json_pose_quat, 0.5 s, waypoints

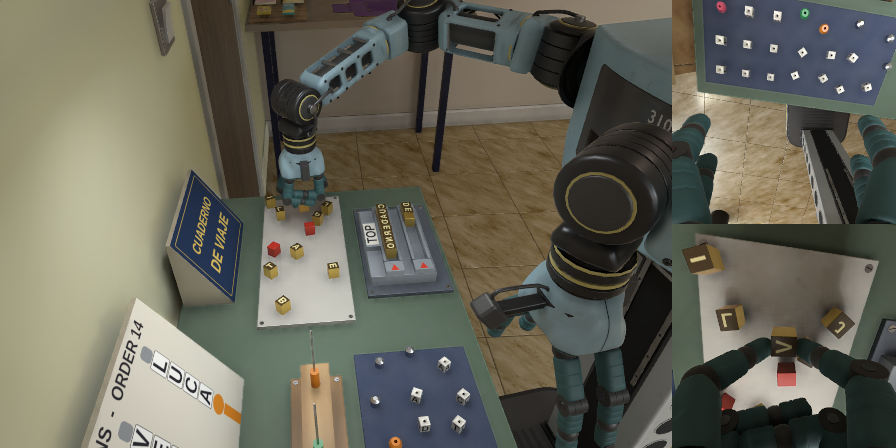R 513 -321 922, 0 0 -100, -100 0 0, 15, tips 19 -16 131, 19 16 131, -19 -19 81, -19 12 105. L 361 241 1091, 0 0 -100, 0 -100 0, 112, tips 19 66 131, 19 -66 131, -19 -66 131, -19 66 131. Base. Camera 607 480 1504, -15 -77 -62, -98 21 -3
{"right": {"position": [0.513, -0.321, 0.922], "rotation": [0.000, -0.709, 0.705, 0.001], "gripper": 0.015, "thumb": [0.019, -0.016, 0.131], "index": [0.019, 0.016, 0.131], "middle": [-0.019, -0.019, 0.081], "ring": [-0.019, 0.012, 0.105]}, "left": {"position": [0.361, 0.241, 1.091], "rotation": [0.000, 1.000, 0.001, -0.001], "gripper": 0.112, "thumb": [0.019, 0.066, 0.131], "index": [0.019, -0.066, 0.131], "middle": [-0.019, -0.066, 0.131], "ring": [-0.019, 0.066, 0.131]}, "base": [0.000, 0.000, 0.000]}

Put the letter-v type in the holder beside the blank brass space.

{"right": {"position": [0.380, -0.241, 0.949], "rotation": [-0.001, -0.674, 0.739, -0.002], "gripper": 0.000, "thumb": [0.019, -0.011, 0.129], "index": [0.019, 0.007, 0.128], "middle": [-0.019, -0.022, 0.085], "ring": [-0.019, 0.020, 0.095]}, "left": {"position": [0.360, 0.241, 1.091]}}
